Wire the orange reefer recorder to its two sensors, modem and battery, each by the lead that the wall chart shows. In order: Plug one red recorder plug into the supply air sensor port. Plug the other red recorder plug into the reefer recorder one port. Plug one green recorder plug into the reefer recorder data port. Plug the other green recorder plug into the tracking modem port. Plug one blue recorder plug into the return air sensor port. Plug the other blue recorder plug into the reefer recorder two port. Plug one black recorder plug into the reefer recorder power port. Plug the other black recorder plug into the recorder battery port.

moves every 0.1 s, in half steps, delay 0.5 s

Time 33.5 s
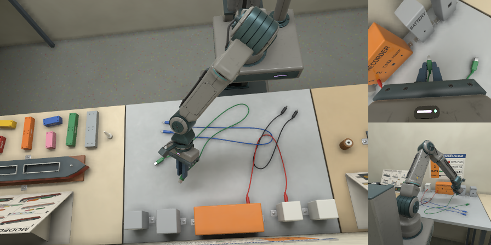C569 R470768299493578438419532550012e526661370

R542500486489480467497
R539502486492480467497
R537506487493480468497
R534512490493480468497
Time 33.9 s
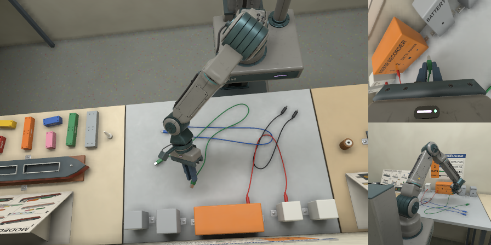C569 R479768295519570431423554534012e520664368

R531516491493480468500
R528520488495480467500
R524522483497480466497
R520520480498482469500
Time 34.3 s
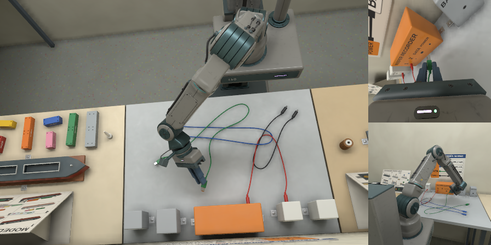C569 R488768292543558431433572518012e512670365

R511516478499486474500e473562476
R507510480498490482500
R504508484499492487500
R501504488500496493500
